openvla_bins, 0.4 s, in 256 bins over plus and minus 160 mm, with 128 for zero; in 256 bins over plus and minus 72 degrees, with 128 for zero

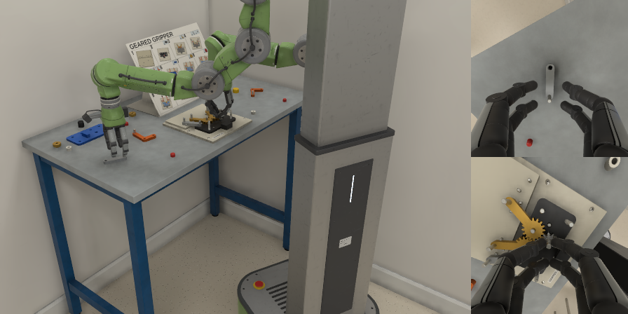R -58 -163 1795, 0 88 48, 99 7 -13, 6, tips 19 -12 147, 18 10 147, -18 7 145, -18 -8 145. L -382 -28 1581, 1 88 48, -43 -43 79, 38, tips 18 27 147, 18 -27 146, -18 -27 147, -18 27 147. Base. Camera 776, -1 -88 -48

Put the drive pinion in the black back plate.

129 134 131 128 129 128 0 128 128 128 128 128 128 128 128 128 128 128 128 128 128 128 128 128 128 77 128 128 128 128 128 128 128 128 128 128 128 128 128 128 128
